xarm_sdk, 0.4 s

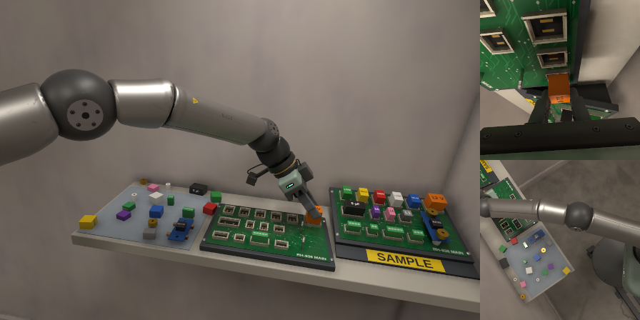R 845 -165 52, 42 -48 -77, 76 65 0, 29. Base. Camera 323 -486 401, 61 70 -37, 77 -63 6
arm.set_servo_cartesian([845.1, -165.2, 51.8, 179.9, 39.6, 130.7])
arm.set_gripper_position(224)
base.move(0.0, 0.0, 0.0)

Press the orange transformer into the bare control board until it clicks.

arm.set_servo_cartesian([845.3, -165.3, 26.6, 180.0, 38.5, 130.8])
arm.set_gripper_position(0)
